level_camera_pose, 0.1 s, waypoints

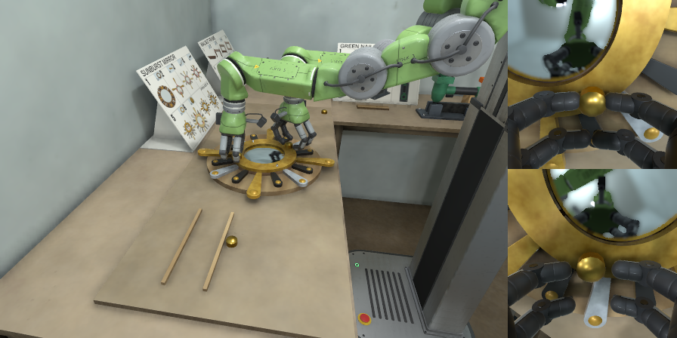R 123 446 879, 5 100 5, -70 0 71, 34, tips 19 -25 131, 18 25 130, -18 24 131, -18 -24 130. L -64 446 797, -7 100 1, -12 0 -99, 18, tips 19 17 130, 18 -18 130, -18 -8 126, -18 8 126. Base. Camera 1304, 0 52 85, 100 0 0
R531612470505600505430500571034t500500500i500500500m500500500r500500500 L484612449493600501488500401018t500500500i500500500m500500500r500500500 B500500500

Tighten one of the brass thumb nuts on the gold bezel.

R531611470505600505430500571034i500501500 L484612451494600503459500409004t500495498i500512494r500501501
